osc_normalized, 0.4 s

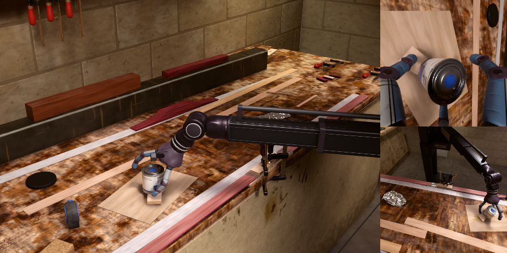R 554 -927 62, 29 -52 -80, -57 -76 29, 115, tips 0 -66 147, 57 32 147, -57 33 147. Camera 1442 9 841, -68 -59 -42, -65 76 -1

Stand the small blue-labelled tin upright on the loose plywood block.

[-0.082, 0.150, 0.174, -0.231, -0.126, 0.000, -0.66, 0.000, 0.000, 0.000, 0.000, 0.000, 0.000, 0.000, 0.000, 0.000]
